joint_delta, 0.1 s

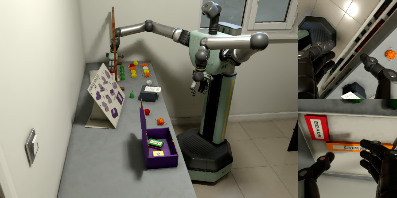R joints 119 73 -128 72 -73 3 16, 520 -662 75, 17 -14 -98, 32 94 -8, 50, tips 0 -35 145, 23 32 147, 0 33 147, -23 33 147. L joints 141 47 -123 129 -75 29 -14, 412 238 197, 0 1 -100, 100 0 0, 49, tips 0 34 145, 23 -33 146, 0 -32 146, -23 -32 146. Torso joints 647. Base. Camera 1562 1238 981, -53 -69 -49, -80 60 1

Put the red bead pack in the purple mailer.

R464468489366471589442499t500500500i500500500m500500500r500500500 L500500500500500500499501t500500500i500500500m500501500r500500500 B500500500
